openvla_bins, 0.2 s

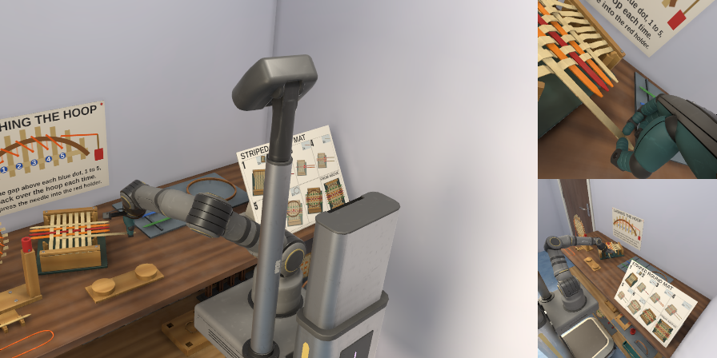R -408 160 1655, -8 89 46, -29 -46 84, 1, tips 15 27 90, 16 46 92, 5 37 63. Base. Camera 990, 8 -88 -46

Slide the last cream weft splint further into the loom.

128 128 128 128 128 128 0 128 130 127 128 126 128 128 128 127 128 128 128
